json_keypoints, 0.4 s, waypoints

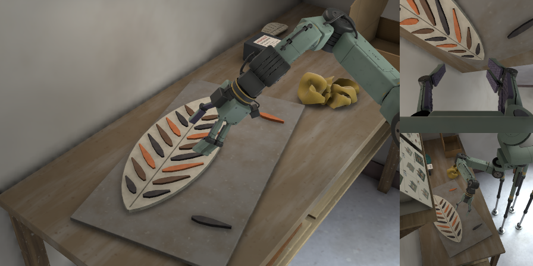R 631 344 183, 48 41 -78, -80 57 -19, 88. Base. Camera -6 1050 917, 53 -59 -61, -74 -67 1
{"arm": {"points": [573.3, 295.0, 276.7, 673.7, 312.9, 193.7, 588.0, 374.5, 173.0]}, "base": [0.0, 0.0, 0.000]}

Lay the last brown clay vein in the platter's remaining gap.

{"arm": {"points": [542.5, 270.0, 293.0, 662.4, 289.6, 230.4, 562.5, 368.3, 200.1]}}
